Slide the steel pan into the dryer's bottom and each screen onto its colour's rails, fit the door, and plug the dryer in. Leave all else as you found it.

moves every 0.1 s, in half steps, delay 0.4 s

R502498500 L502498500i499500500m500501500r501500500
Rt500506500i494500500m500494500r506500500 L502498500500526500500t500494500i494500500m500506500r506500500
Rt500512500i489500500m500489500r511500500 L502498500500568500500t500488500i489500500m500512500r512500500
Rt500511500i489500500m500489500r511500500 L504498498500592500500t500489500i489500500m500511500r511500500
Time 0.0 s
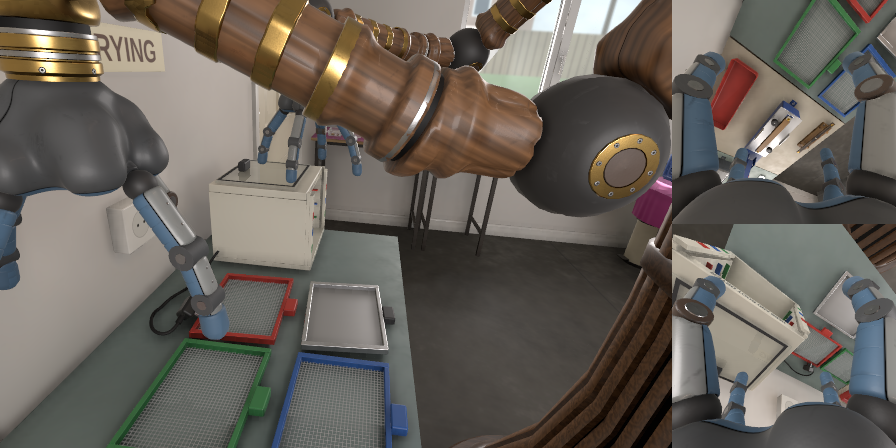C523 R486549454500600500475500403195t500390679i609500679m500609679r391500679e579486502 L449549320500600500525500597195t500610679i610500679m500390679r390500679e548511324

Rt500508500i489500500m500489500r511500500 L504500498500596500500t500492500i489500500m500511500r511500500
Rt500505500i489500500m500489500r511500500 L502500498500596500500t500494500i489500500m500511500r511500500
Rt500505500i489500500m500489500r511500500 L502498500500598500500t500495500i489500500m500511500r511500500
Rt500506500i489500500m500489500r511500500 L502498500500598500500t500494500i489500500m500511500r511500500
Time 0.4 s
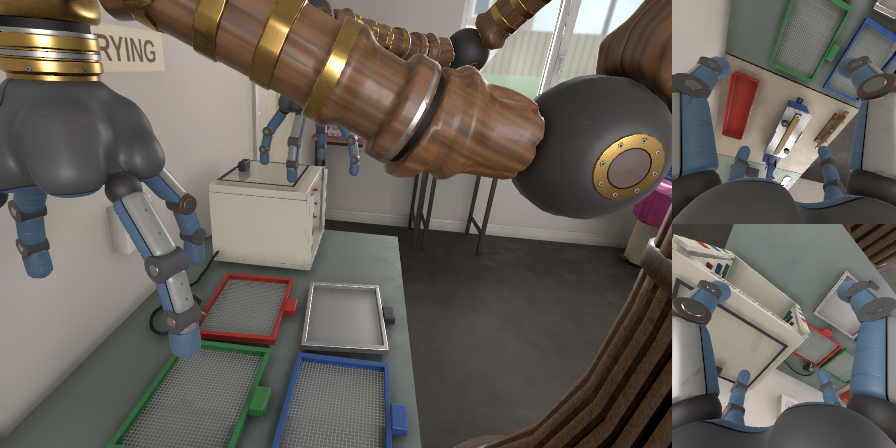C523 R486549454500600500475500403181t500400679i601500679m500601679r399500679e579486502 L449549320500600500556500583181t500600679i601500679m500400679r400500679e548511322

Rt500507500i489500500m500489500r511500500 L502498500502596500500t500493500i489500500m500511500r511500500
Rt500508500i489500500m500489500r511500500 L502498500502596500500t500492500i489500500m500511500r511500500
Rt500508500i489500500m500489500r511500500 L502498500500596500500t500491500i489500500m500511500r511500500
Rt500509500i489500500m500489500r511500500 L502498498500596500500t500491500i488500500m500512500r512500500
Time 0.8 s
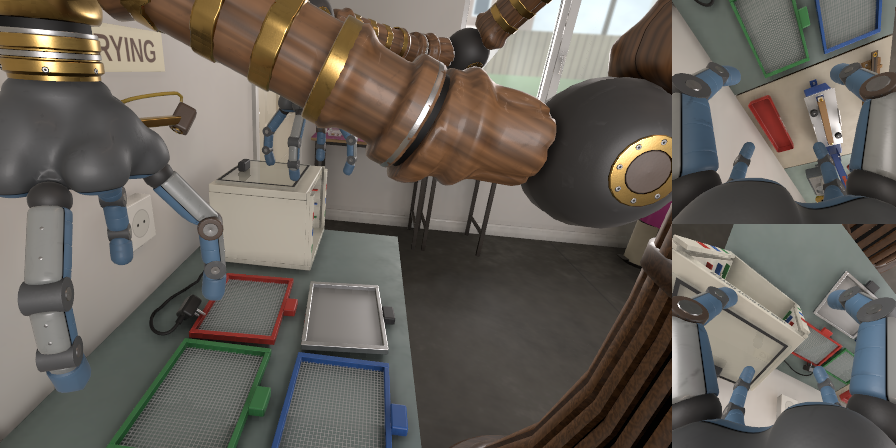C523 R486549454500600500475500403160t500408679i587500679m500587679r413500679e579486502 L449549320500600499598500521159t500592679i587500679m500413679r413500679e549511318

Rt500509500i489500500m500489500r511500500 L502498498500598500500t500491500i488500500m500512500r512500500
Rt500509500i488500500m500488500r512500500 L502498500500598500500t500491500i488500500m500512500r512500500
Rt500509500i488500500m500488500r512500500 L502498500500596500500t500491500i488500500m500512500r512500500
Rt500510500i488500500m500488500r512500500 L502498500500596500500t500490500i488500500m500512500r512500500
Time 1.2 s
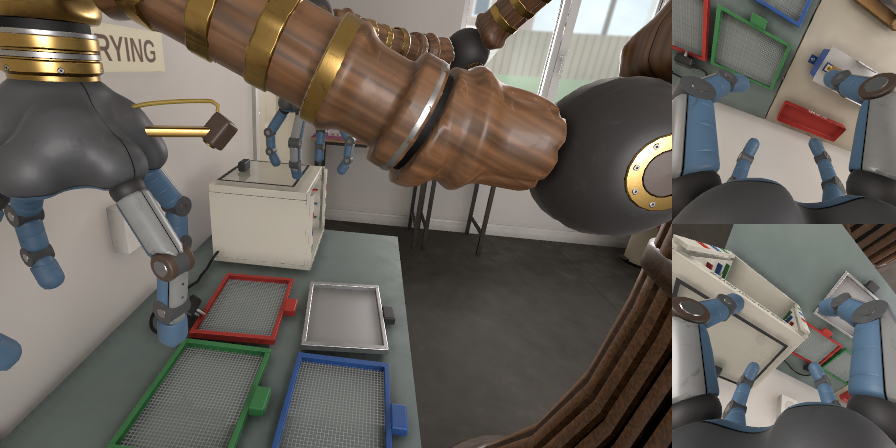C523 R486549454500600500475500403136t500418679i574500679m500574679r426500679e579486502 L449549320500600500586500448135t500582679i574500679m500427679r427500679e548511315

Rt500512500i487500500m500487500r513500500 L502498500500596502500t500488500i488500500m500512500r512500500
Rt500512500i487500500m500487500r513500500 L504498500500572502500t500488500i487500500m500513500r513500500
Rt500513500i487500500m500487500r513500500 L504498500500530500500t500488500i494500500m500506500r506500500
Rt500513499i494500499m500494499r506500499 Lt500487500i494500500m500506500r506500500
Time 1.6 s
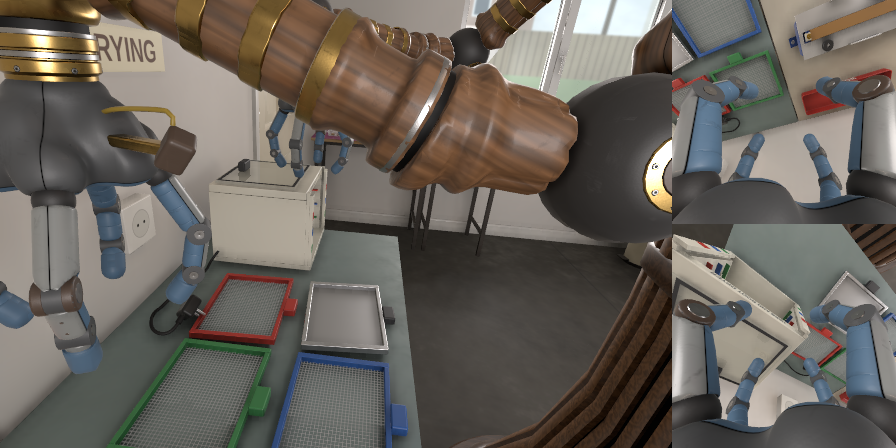C523 R486549454500600500475500403110t500430679i560500679m500560679r440500679e579486502 L449549320500600500526500403109t500570679i559500679m500441679r441500679e548510310

Rt500513499i494500499m500494499r506500499 Lt500487500
Rt500512500 Lt500491497i484500495m500516495r516500495
Rt500507497i485500495m500485495r515500495 L502498500500500500500t500498500i499500500m500501500r501500500
R504498500t500501500i499500500m500499500r501500500 Lt500499501
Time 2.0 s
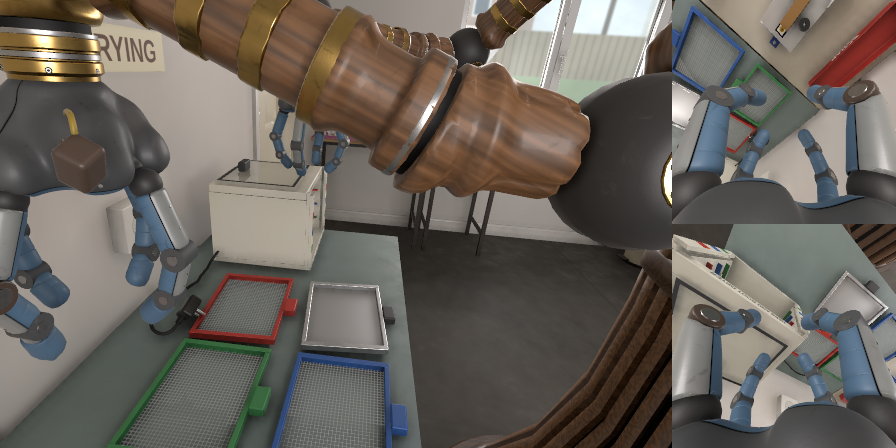C523 R486549454500600500475500403079t500446679i544500679m500544679r456500679e579486502 L449549320500600500484500401081t500554679i547500679m500453679r453500679e548510308

R506496499t500501500i499500500m500499500r501500500 Lt500500501
Rt500513496i486500494m500486494r514500494
Rt500500501i503500502m500503502r497500502 Li501500500m500499500r499500500
Rt500502500i497500500m500497500r503500500
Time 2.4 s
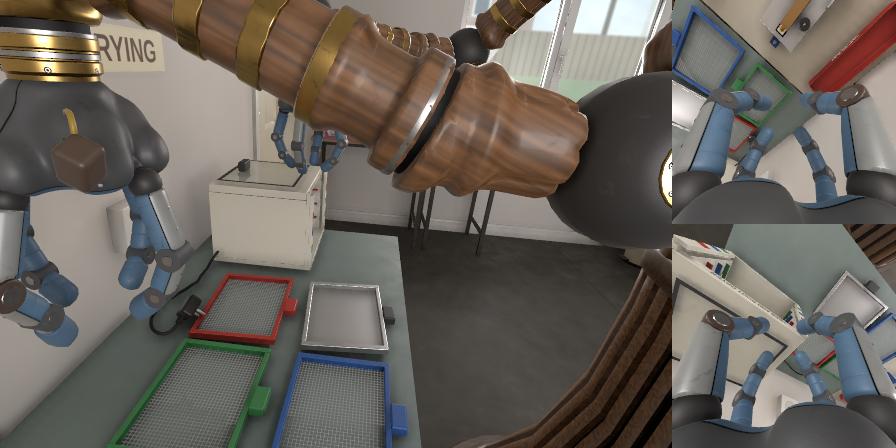C523 R486549454500600500475500403056t500459677i535500676m500535676r465500676e579486502 L449549320500600500484500401064t500545678i539500678m500461678r461500678e548510308

Rt500495503i511500504m500511504r489500504
hold
B501495500
B503487500
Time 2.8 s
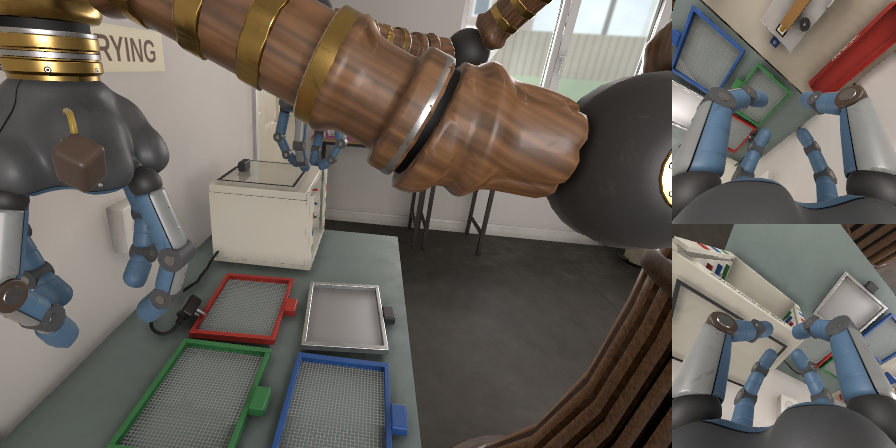C523 R486548454500600500475500403049t500463677i532500676m500532676r468500676e579486502 L449549320500600500485500401068t500544679i544500679m500457679r457500679e548510308

B505477500
B506469500
B507461500
B509455500
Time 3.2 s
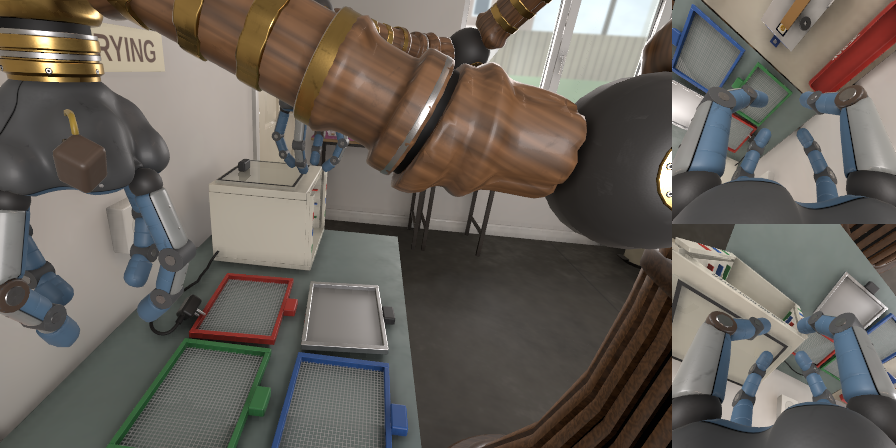C523 R486548455500600500475500403059t500461679i539500679m500539679r461500679e579486503 L449549321500600500485500401068t500544679i544500679m500457679r457500679e548510308

B510450500
B511445501
R502498498 B512441501
B512439500
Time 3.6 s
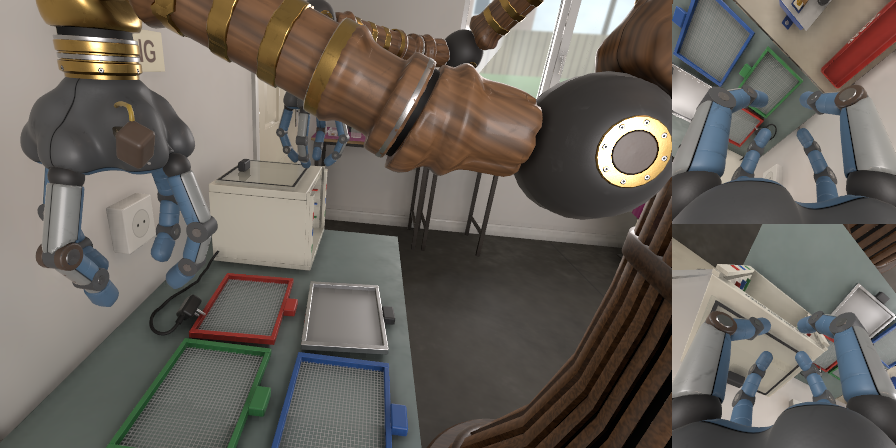C523 R487548471500600500475500403060t500461679i540500679m500540679r460500679e580486516 L450549337500600500484500401068t500544679i544500679m500457679r457500679e549510322

B512438500
B512438500
B512439500
B512441500
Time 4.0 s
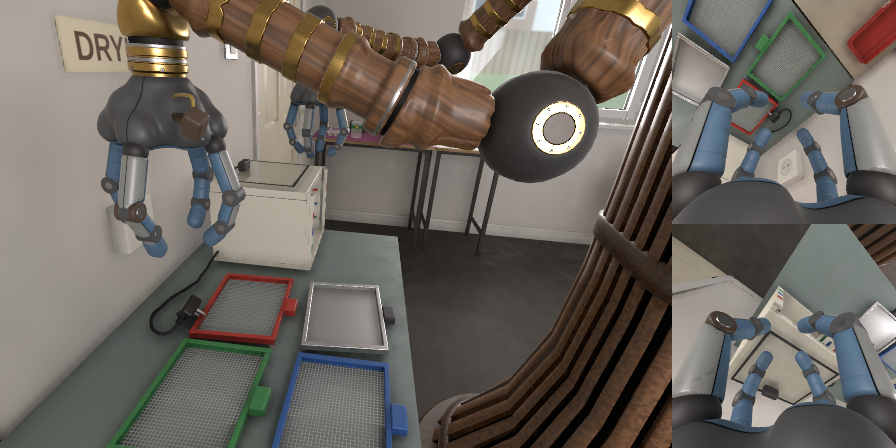C523 R488548496500600500476500403060t500461679i540500679m500540679r460500679e581486541 L451549362500600500485500401068t500544679i544500679m500457679r457500679e550510346

B511445501
B510450500
B509456500
B508463500
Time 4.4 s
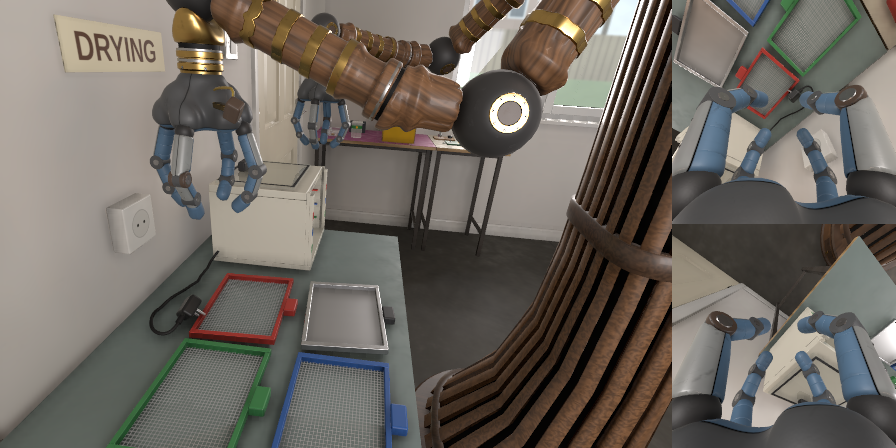C523 R490548525500600500476500403060t500461679i540500679m500540679r460500679e582486569 L453549391500600500485500401068t500544679i544500679m500457679r457500679e551510375

B506471500
B504479500
B502487500
hold
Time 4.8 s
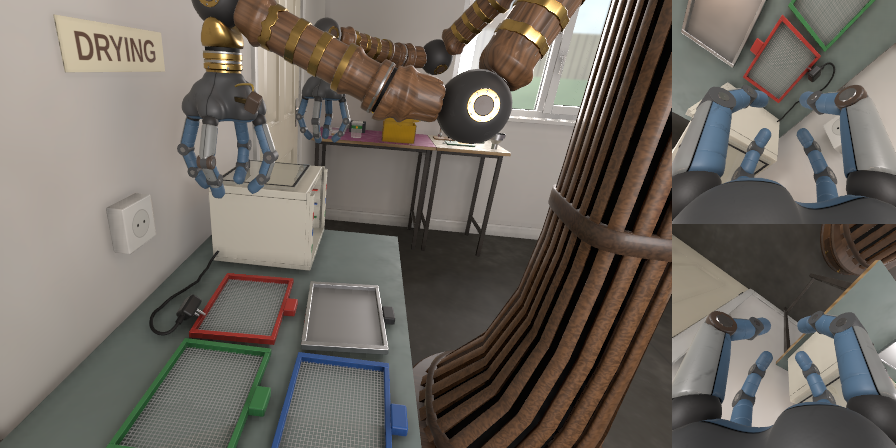C523 R491548547500600499476499403060t500461679i540500679m500540679r460500679e583486592 L454549413500600500485500401068t500544679i544500679m500457679r457500679e553510398

hold
hold
hold
hold
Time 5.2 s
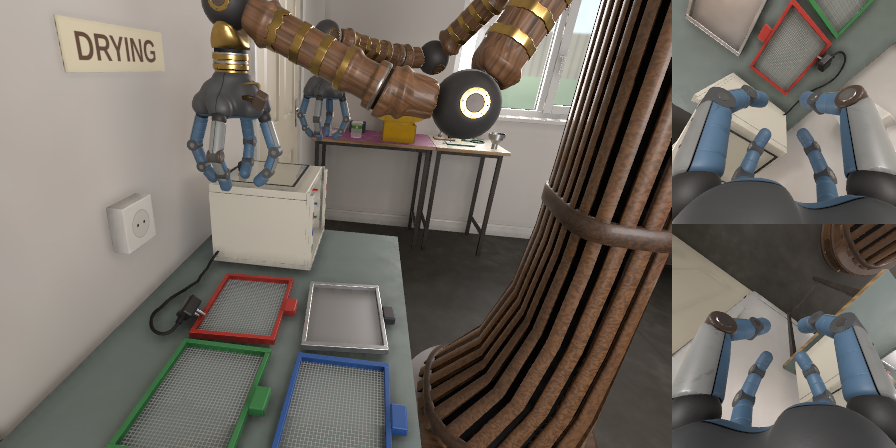C523 R491548555500600499476500403060t500461679i540500679m500540679r460500679e584486602 L454549421500600500485500401068t500544679i544500679m500457679r457500679e553510408

hold
hold
hold
hold
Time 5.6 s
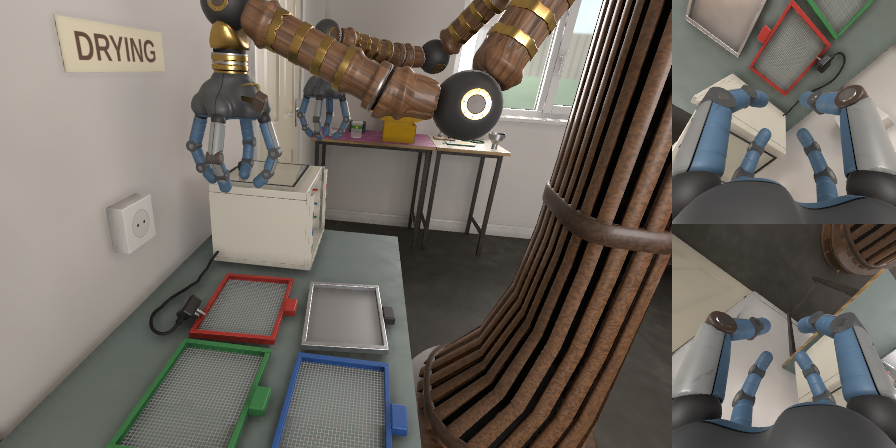C523 R491548554500600500476500403060t500461679i540500679m500540679r460500679e584486602 L454549420500600500485500401068t500544679i544500679m500457679r457500679e553510408

hold
hold
Le493494485
Le492492475
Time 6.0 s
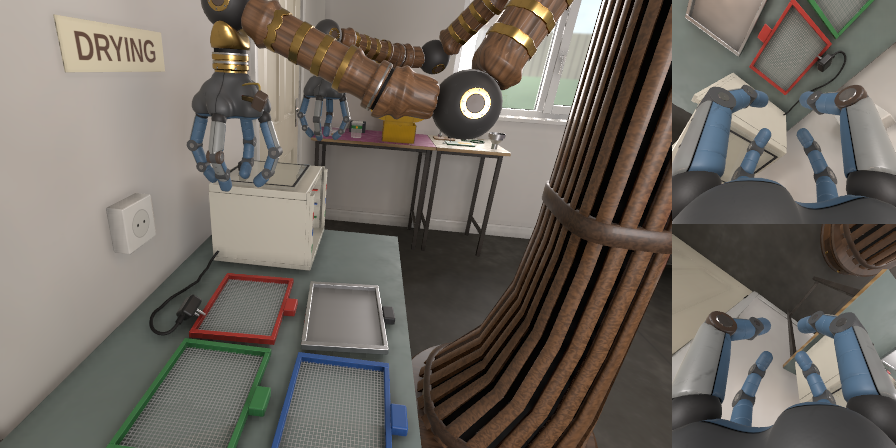C523 R491548555500600500476500403060t500461679i540500679m500540679r460500679e584486602 L454549420500600500485500401068t500544679i544500679m500457679r457500679e553510408

Le492492475
Le492492477
Le490492475
L502498496e491490473
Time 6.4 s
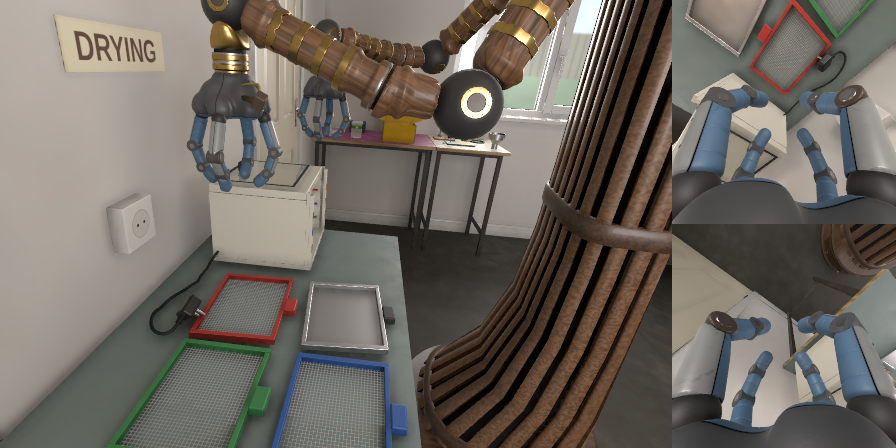C523 R491548554500600500476500403060t500461679i540500679m500540679r460500679e584486602 L454549420500600500485500401068t500544679i544500679m500457679r457500679e553510407

L504506478e497492472
L510516459500498500500e508500477
L534528453502496500500
L560538458502496500500
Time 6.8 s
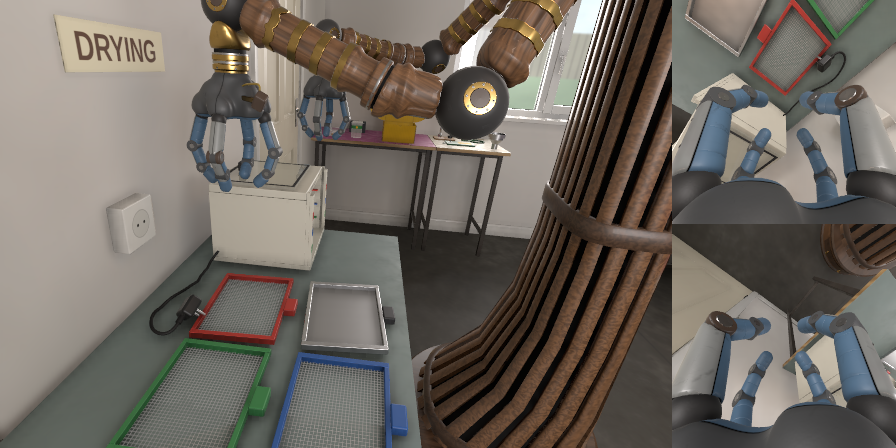C523 R491548554500600500476500403060t500461679i540500679m500540679r460500679e584486602 L454549420500600500485500401068t500544679i544500679m500457679r457500679e553509401

L580542470500496500500
L589544484498496500500
L591544489498496500500
L589544490498496500500
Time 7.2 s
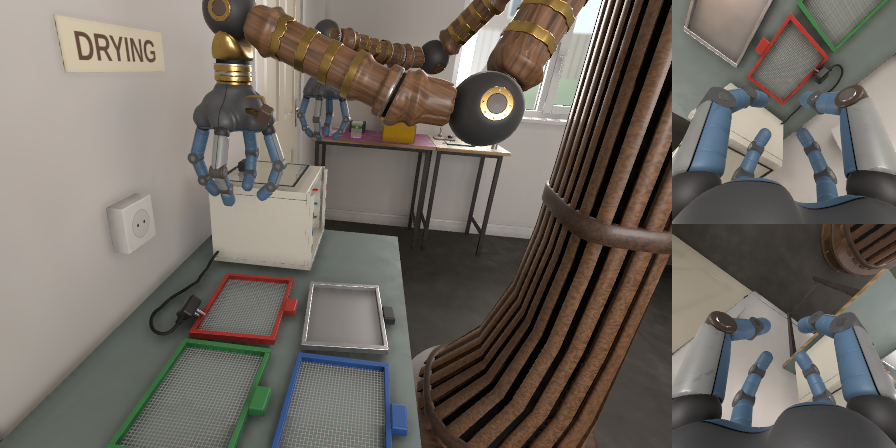C523 R491548554500600500476500403060t500461679i540500679m500540679r460500679e584486602 L459554412500600500487501401068t500544679i544500679m500457679r457500679e557510397

L589546488
L591546487500496498500
L591546487500496498500
L591546487498496498500
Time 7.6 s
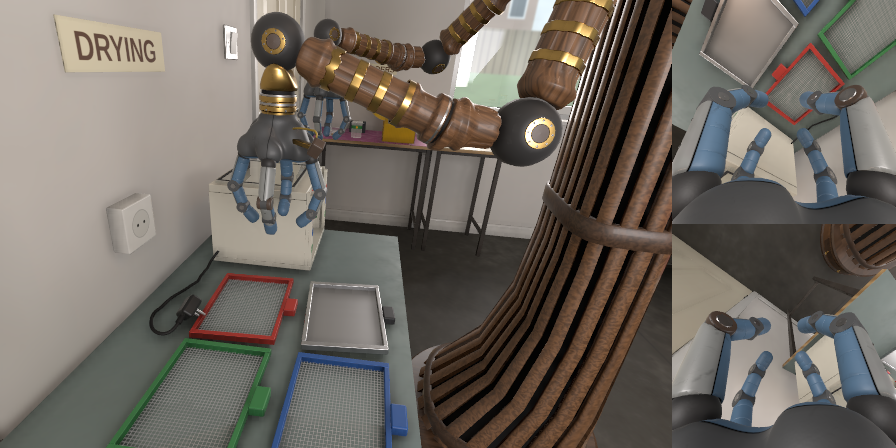C523 R491548554500600500476500403060t500461679i540500679m500540679r460500679e584486602 L478564407499600500490500401068t500544679i544500679m500457679r457500679e577519404

L591546487498496498500
L591546487498496500500
L591544487498496500500
L589544486498496498500
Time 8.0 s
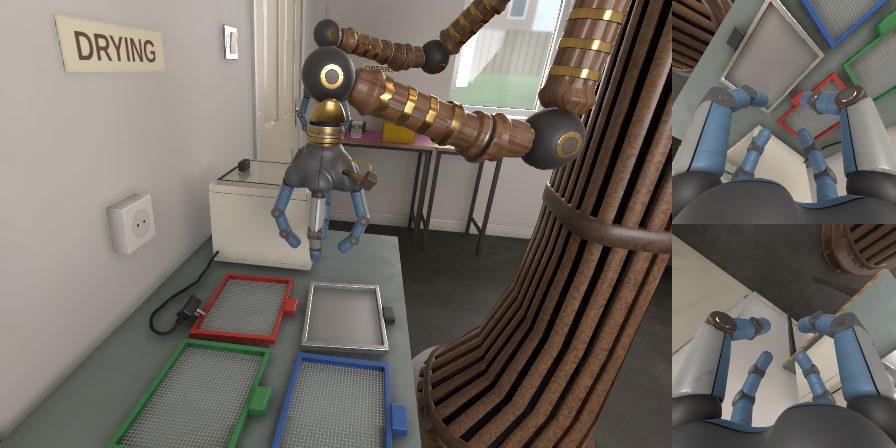C523 R491548554500600500476500403060t500461679i540500679m500540679r460500679e584486602 L497574405500600501492501400068t500544679i544500679m500457679r457500679e597523419

L585548486498496498500
L575548489
L550546493500498500500
L524542496e507494513
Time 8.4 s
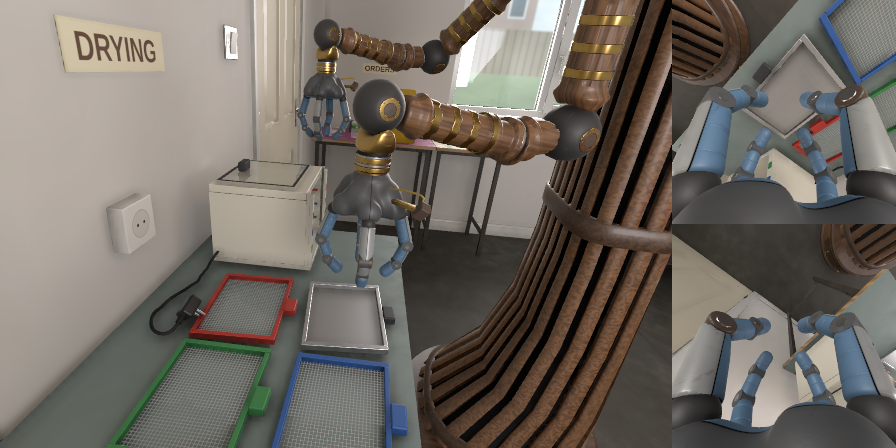C523 R491548554500600500476500403060t500461679i540500679m500540679r460500679e584486602 L517584402499600501496501400068t500544679i544500679m500457679r457500679e614522435

L508526497500498498500
hold
hold
hold
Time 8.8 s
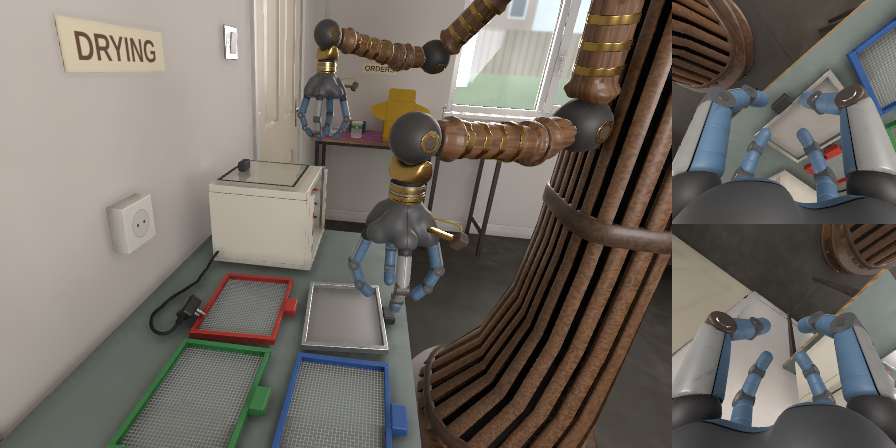C523 R491548555500600500476500403060t500461679i540500679m500540679r460500679e584486602 L531595400499600501497501400068t500544679i544500679m500457679r457500679e625519444

hold
hold
hold
L502498498
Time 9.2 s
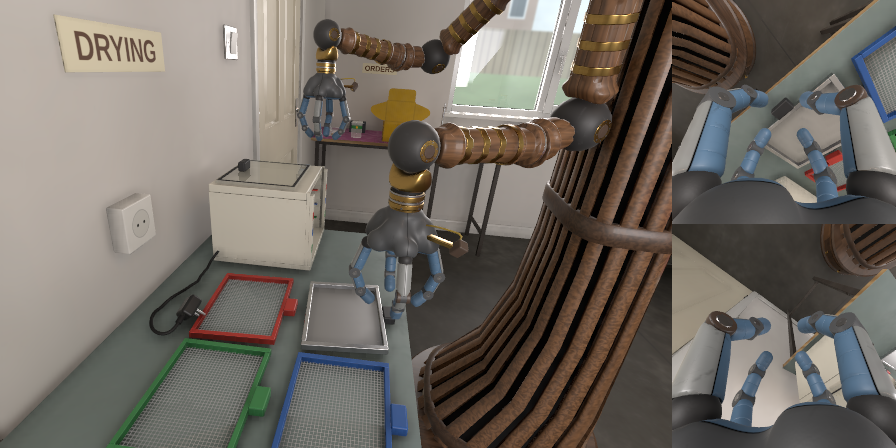C523 R491548554500600500476500403060t500461679i540500679m500540679r460500679e584486602 L531597400500600500498500400068t500544679i544500679m500457679r457500679e624518445

hold
L504500498
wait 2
L501518506498500502500t500495500i495500500m500505500r505500500
L499538512
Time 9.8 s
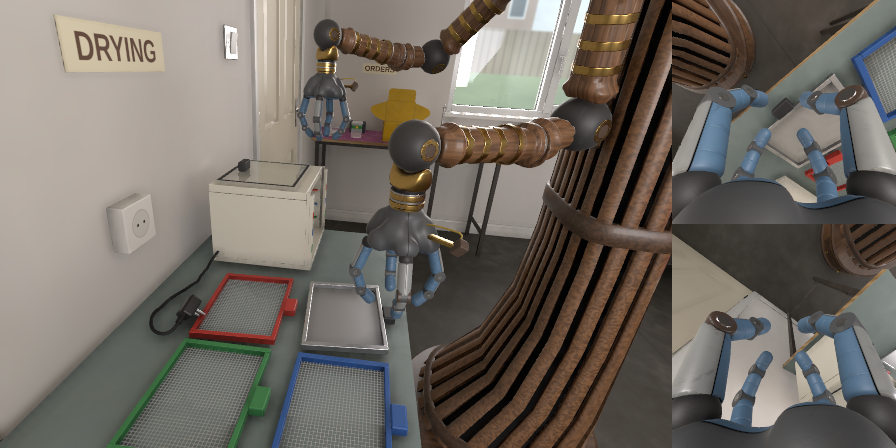C523 R491548554500600500476500403060t500461679i540500679m500540679r460500679e584486602 L531597400500600500498500400068t500544679i544500679m500457679r457500679e624518445

L499544510t500495500i495500500m500505500r505500500
L500538502t500495500i495500500m500506500r505500500
L502522498t500495500i495500500m500505500r505500500
L502506498t500495500i495500500m500506500r505500500
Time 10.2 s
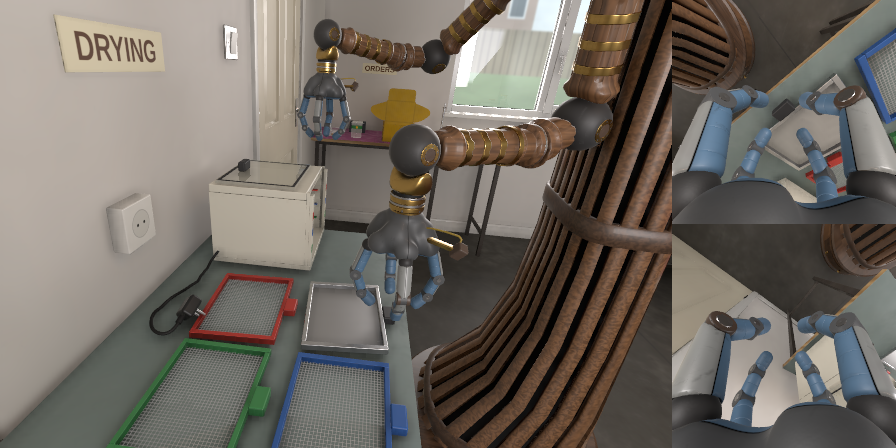C523 R491548554500600500476500403060t500461679i540500679m500540679r460500679e584486602 L531600401500600500498500400063t500541679i542500679m500459679r459500679e625518445

Lt500495500i494500500m500506500r505500500
Lt500495500i494500500m500506500r504500500
Lt500495500i494500500m500506500r504500500
Lt500495500i494500499m500506499r504500500
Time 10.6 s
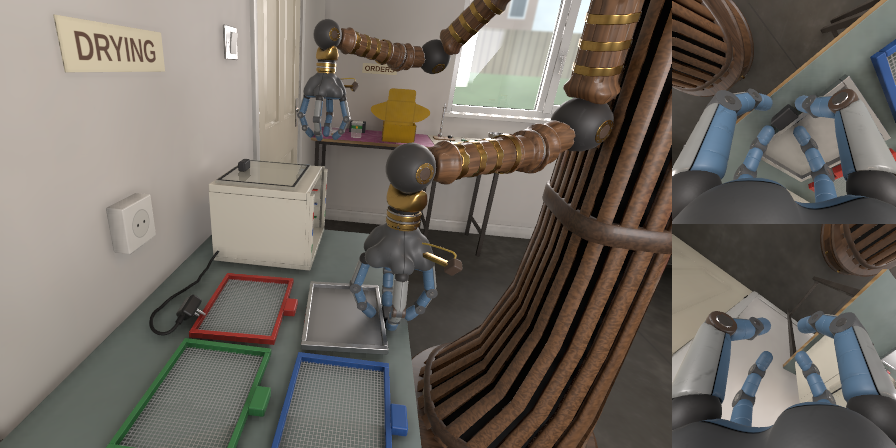C523 R491548554500600500476500403060t500461679i540500679m500540679r460500679e584486602 L531606401499600500498499400050t500535679i536500679m500465679r465500679e625518444

Lt500495500i494500499m500501499r504500500
Lt500501500i495500500r499500500
Lt500501499i496500500
Li495500500
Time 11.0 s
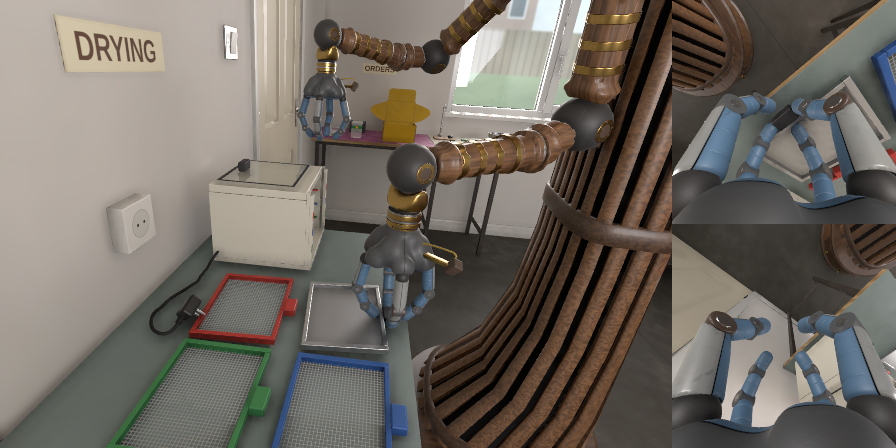C523 R491548555500600500476500403060t500461679i540500679m500540679r460500679e584486602 L531606401499600500498500400038t500529679i529500679m500471680r470500678e625518445

Li495500500
Li495500500r498500501
Li495500500
Li495500500
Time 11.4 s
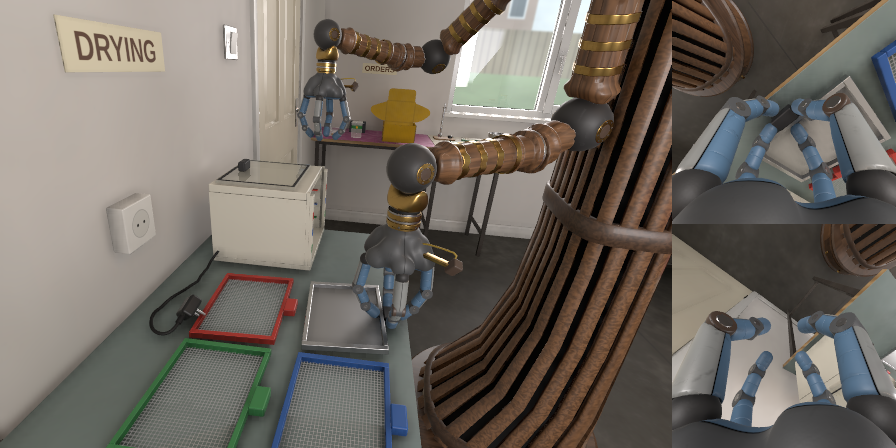C523 R491548554500600500476500403060t500461679i540500679m500540679r460500679e584486602 L531606401499600500498500400039t500529679i523500679m500471679r471500678e625518445

Lt500495498i492500496m500508497r506500498
Lt500482490i474500482m500527485r525500486
Lt500471482i460500467m500541472r540500473
Lt500477487i467500476m500533479r533500480
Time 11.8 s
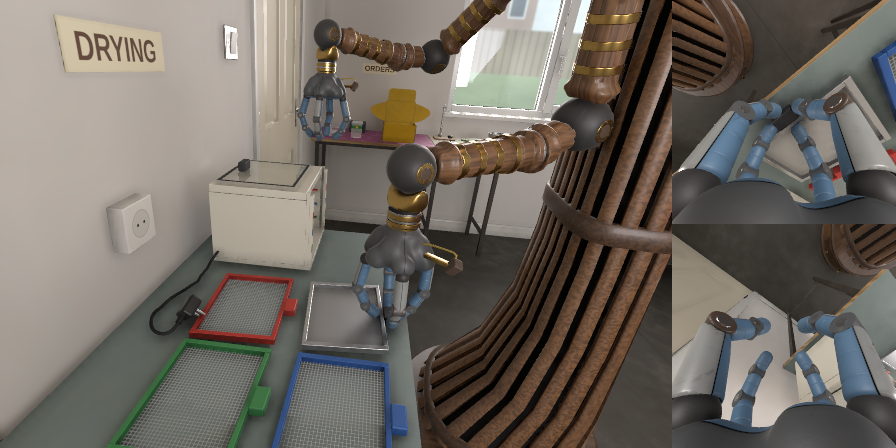C523 R491548554500600500476500403060t500461679i540500679m500540679r460500679e584486602 L531606401499600500498500400039t500529679i518500679m500471679r470500678e625518445

Li468500476m500533479
Lt500477487i467500475m500534478r533500480
Lt500476486i466500474m500536477r534500479
Lt500475485i465500473m500536476r535500478e491500509
Li464500472m500537476e488498517
Lt500474484i463500471m500538474r536500477e487498515
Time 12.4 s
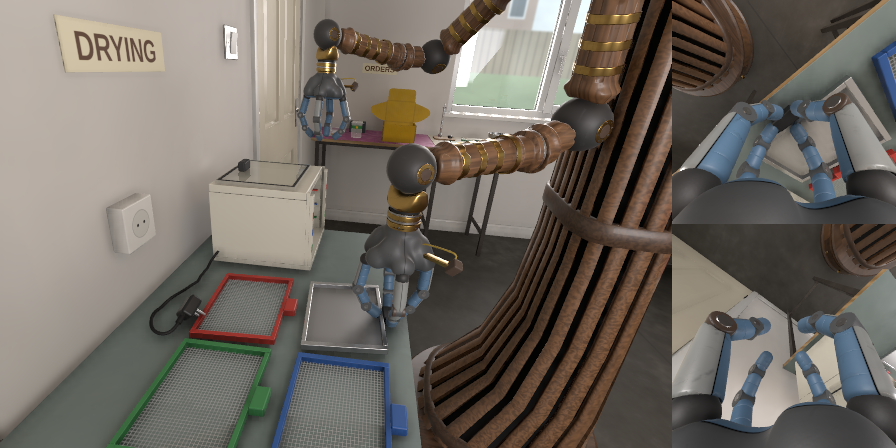C523 R491548554500600500476500403060t500461679i540500679m500540679r460500679e584486602 L531607401499600500498500400033t500526677i515500678m500474678r473500677e625518445

Lt500473484i463500470m500539474r537500476e487498513
Lt500473483i462500469m500539473r538500475e487498515
L502496500500500504500t500472483m500540472
L504488500499500512500t500472482i460500467m500541471r539500474
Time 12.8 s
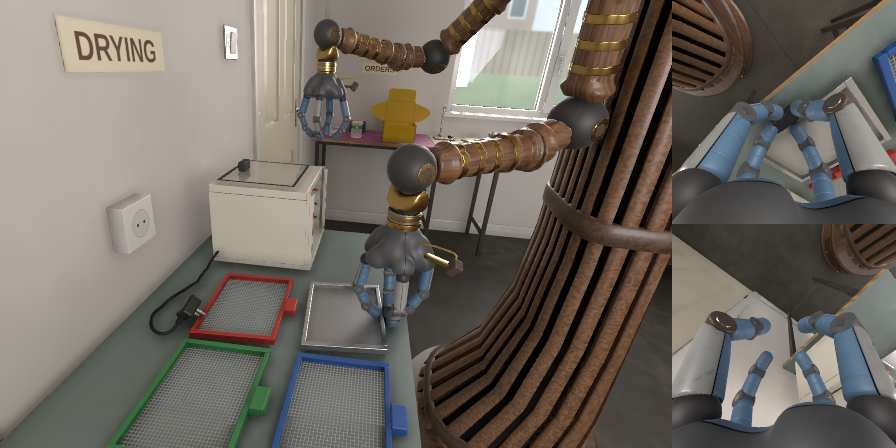C523 R491548554500600500476500403060t500461679i540500679m500540679r460500679e584486602 L531607401499600500498500400033t500526677i515500678m500474678r473500677e624518447

L508482499500500522500t500471482i459500466m500542470r535500478e528482538
L510476499501500528500t500469479i458500463m500545466r538500474e531474555
L511472509501502532500i459500465m502545466r538500472e531466569
L514470523501506532500i461500468e529458576
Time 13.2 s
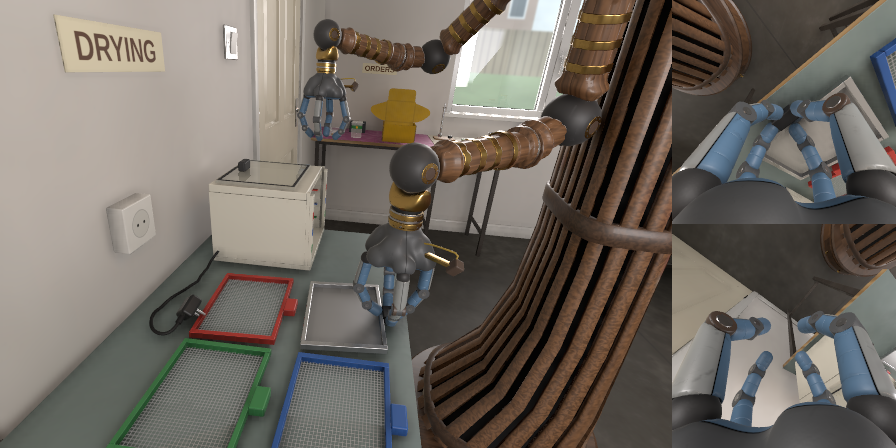C523 R491548554500600500476500403060t500461679i540500679m500540679r460500679e584486602 L531606401496600500498499400033t500526677i515500678m500474678r476500675e623517451

L518472546498508522500i462500469m504545466r539500469e524452582
L521480576499512510500e516448583
L519492597500510504500e508446582
L512500601e511446571
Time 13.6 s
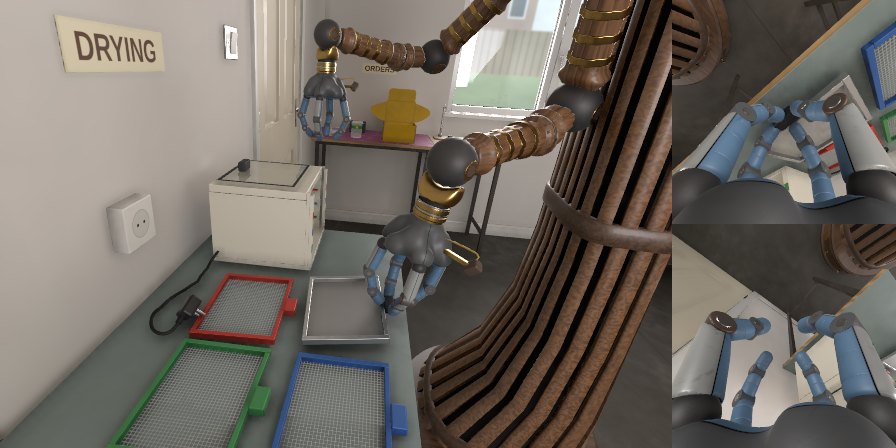C523 R491548554500600500476500403060t500461679i540500679m500540679r460500679e584486602 L532600403474597501497500400033t500526677i512500675m497474677r476500677e630511463

L509504600500502500500i463500470m505545466e518450559
L509504600e519450550
L511506599500500502500e506442560
L511506599e500440560
